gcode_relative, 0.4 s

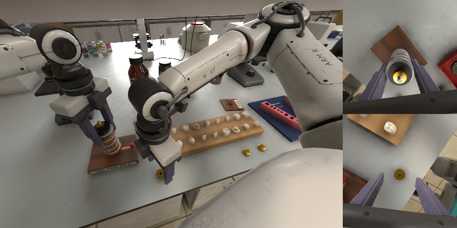R 314 -112 58, 0 0 -100, -100 -9 0, 76. L 473 -7 120, 0 0 -100, 67 -74 0, 56. Base. Head -32 43. Camera 140 -44 451, 62 -39 -68, -53 -85 0

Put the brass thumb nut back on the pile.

T1 G91 G1 X0.4 Y-0.9 Z-35.0 A0.0 B0.0 C4.9 S52.0
T2 G91 G1 X0.0 Y0.0 Z0.0 A0.0 B0.0 C0.0 S79.7
